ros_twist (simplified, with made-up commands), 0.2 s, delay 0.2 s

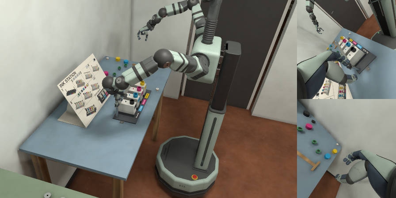R 552 -362 1052, 0 0 -100, 99 -11 0, 42, tips 13 12 104, 20 67 105, 5 67 105, -9 34 55. L 453 428 1012, 0 0 -100, 0 100 0, 39, tips 13 -14 105, 20 -65 105, 5 -65 105, -8 -34 56. Base. Camera 52 1474 1864, 18 -79 -59, -96 -27 7

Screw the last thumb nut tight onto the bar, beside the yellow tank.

right_twist: {linear: {x: 0.009, y: 0.002, z: -0.004}, angular: {x: 0.00, y: 0.00, z: 0.00}}
right_gripper: {position: 0.042}
right_thumb: {thumb_x: 0.000, thumb_y: 0.000, thumb_z: 0.000}
right_index: {index_x: 0.000, index_y: 0.000, index_z: 0.000}
right_middle: {middle_x: 0.000, middle_y: 0.000, middle_z: 0.000}
right_ring: {ring_x: 0.000, ring_y: 0.000, ring_z: 0.000}
left_twist: {linear: {x: 0.009, y: 0.002, z: -0.004}, angular: {x: 0.00, y: 0.00, z: 0.00}}
left_gripper: {position: 0.038}
left_thumb: {thumb_x: 0.000, thumb_y: 0.000, thumb_z: 0.000}
left_index: {index_x: 0.000, index_y: 0.000, index_z: 0.000}
left_middle: {middle_x: 0.000, middle_y: 0.000, middle_z: 0.000}
left_ring: {ring_x: 0.000, ring_y: 0.000, ring_z: 0.000}
cmd_vel: {linear: {x: 0.093, y: -0.011}, angular: {z: 0.47}}
